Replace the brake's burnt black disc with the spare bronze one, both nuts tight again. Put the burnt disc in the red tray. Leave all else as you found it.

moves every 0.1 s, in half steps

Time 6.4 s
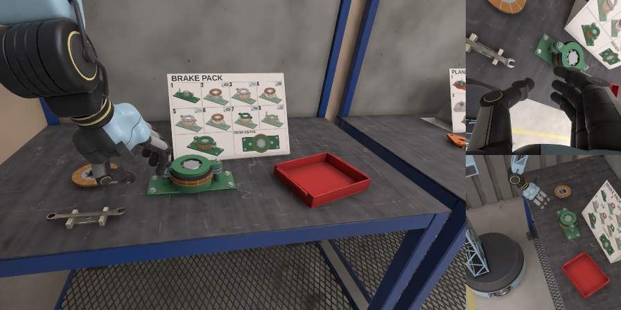C530 R454576363510585551572459555033t500471675i530527678m500527678r470527678e428407360

R437514506485462490500
R438514505483462491500
R442512503483464491500
R440512499483464491500
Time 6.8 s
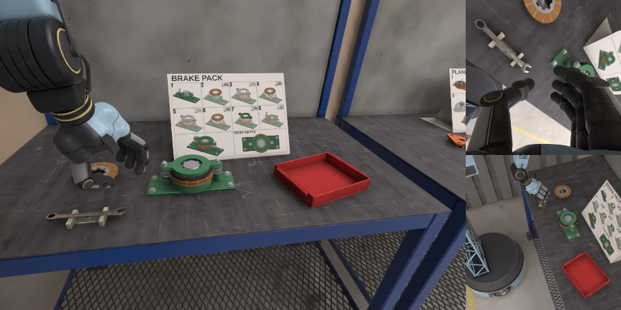C530 R441579363504590543552461576033t500471675i530527678m500527678r470527678e414406359

R440512499484464493500
R442512498483464494500
R445512496482466492500
R444512495480466493500
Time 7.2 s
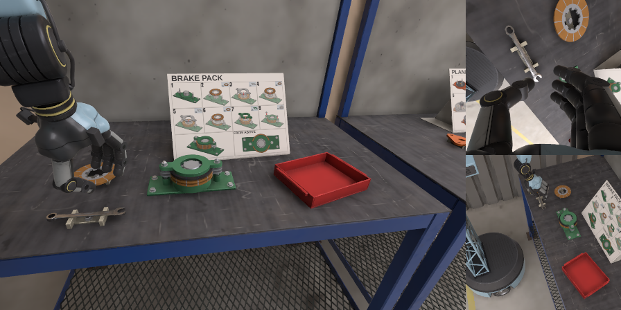C530 R429581363499595532529469591033t500471675i530527678m500527678r470527678e404405356

R441512494480464493500
R443512493480464493500
R446512494480464493500
R443514493481466495500
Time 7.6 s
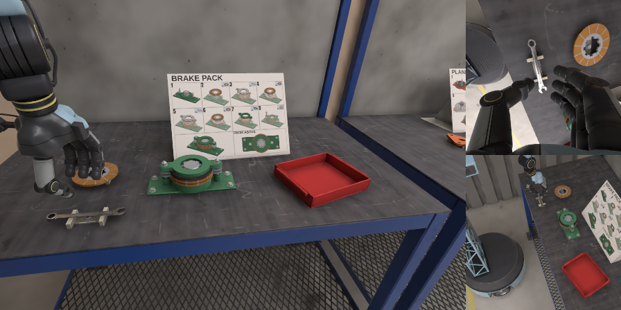C530 R418584361498598519503481598033t500471675i530527678m500527678r470527678e397403354

R446516494481466495500
R456524495484472495500
R463534496486478496500
R475544496491486496500
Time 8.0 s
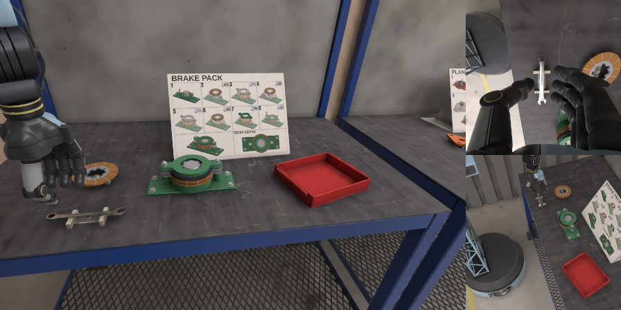C530 R409590360499600508485492599033t500471675i530527678m500527678r470527678e395405354

R483550498495490498500
R492552498e481554515
R499548498
R502530499500500500500
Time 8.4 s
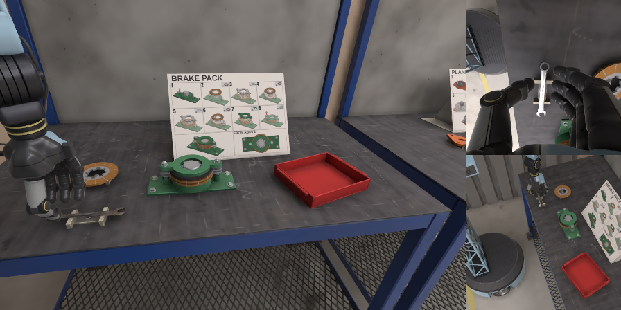C530 R407600359499600506482494598033t500471675i530527678m500527678r470527678e391415357

hold
hold
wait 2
Rt500501500i500499500m500499500r500499500
R504502503t500504500i500496500m500496500r500496500
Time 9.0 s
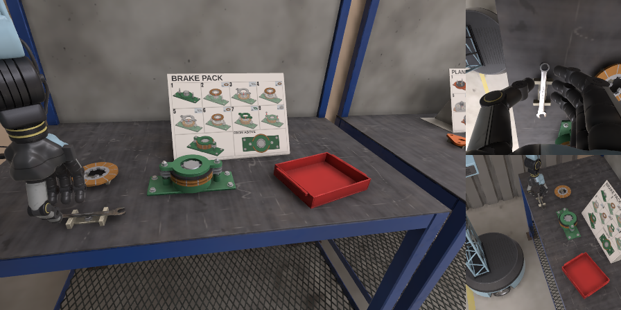C530 R407600359499600506482494598033t500471675i530527678m500527678r470527678e391417358

R508504502t500507500
R509506504t500504500i500496500m500496500r500496500
R509506504t500504500i500496500m500496500r500496500
R509506504t500504500i500496500m500496500r500496500
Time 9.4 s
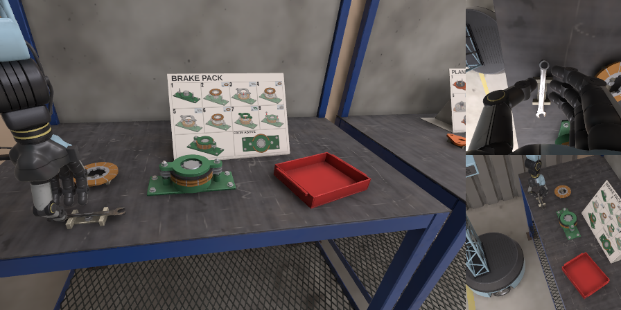C530 R409601360499600506482494598023t500476675i530522678m500522678r470522678e392418358

R511506503i500496500m500496500r500496500
R512504505t500505498
R511504503t500500501i500500501m500500501r500500501
R509506504t500503500i500499500m500499500r500499500
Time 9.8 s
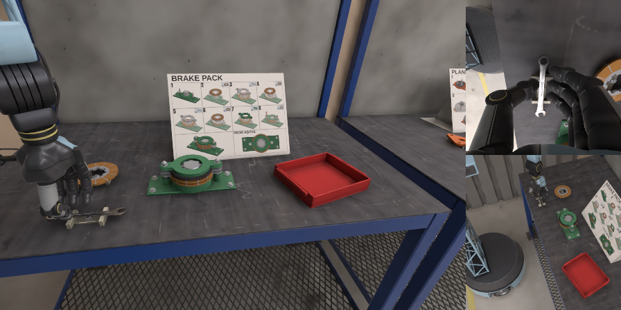C530 R411602361499600506482494598016t500480675i530519678m500519678r470519678e395419359

R508506502t500510497i500494498m500494498r500494498
R506506503t500501500i500499499m500499499r500499499
R504506500t500497501i500501500m500501500r500501500
R502506499i500502501m500502501r500502501
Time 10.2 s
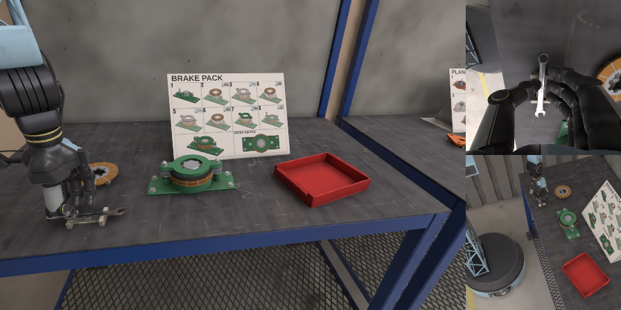C530 R413604361499600506482494598011t500483675i530517677m500517677r470517677e396420360

R500506500
R500506500
R500500500
hold
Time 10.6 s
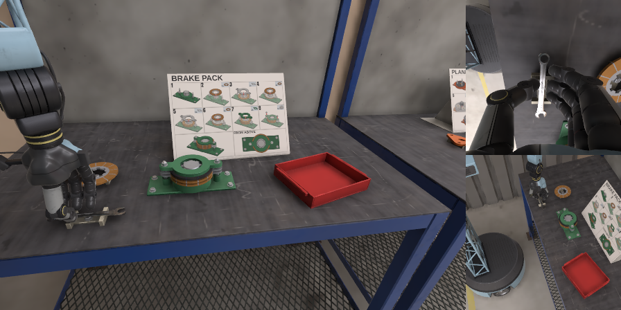C530 R413604361499600506482494598014t500481675i530518678m500518678r470518678e396421360

Rt500498501
Rt500499501
hold
hold
R508500502t500496501i500502500m500502500r500502500
